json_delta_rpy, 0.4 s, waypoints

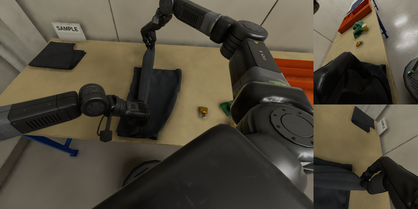R 614 -341 174, -5 -3 -100, 86 51 -6, 0, tips 16 37 125, 22 50 126, 7 50 127, -12 47 122, -28 49 109. L 275 -108 104, -2 -6 -100, 30 95 -7, 0, tips 16 -32 123, 21 -46 124, 4 -44 124, -12 -47 122, -28 -49 109. Base. Head -32 56. Camera 70 -37 582, 45 -30 -84, -53 -85 2

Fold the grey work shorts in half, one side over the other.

{"right": {"position": {"x": -1.9, "y": -3.7, "z": 0.2}, "rotation": {"roll": 0.1, "pitch": -0.1, "yaw": -0.1}, "thumb": {"thumb_x": 4.2, "thumb_y": 35.6, "thumb_z": -18.5}, "index": {"index_x": -3.1, "index_y": -19.0, "index_z": -10.1}, "middle": {"middle_x": -2.3, "middle_y": -13.2, "middle_z": -7.8}, "ring": {"ring_x": 0.0, "ring_y": -0.1, "ring_z": 0.0}, "little": {"little_x": 0.1, "little_y": 0.0, "little_z": 0.0}}, "left": {"position": {"x": -1.9, "y": -2.7, "z": 0.4}, "rotation": {"roll": 0.1, "pitch": -0.2, "yaw": 0.0}, "thumb": {"thumb_x": 2.7, "thumb_y": -29.3, "thumb_z": -13.2}, "index": {"index_x": -2.0, "index_y": 18.0, "index_z": -10.0}, "middle": {"middle_x": 0.9, "middle_y": 7.1, "middle_z": -4.3}, "ring": {"ring_x": 0.0, "ring_y": 0.1, "ring_z": 0.0}, "little": {"little_x": 0.1, "little_y": -0.7, "little_z": 0.0}}, "base": {"forward": -0.2, "left": -0.3, "turn_left": 0.0}}
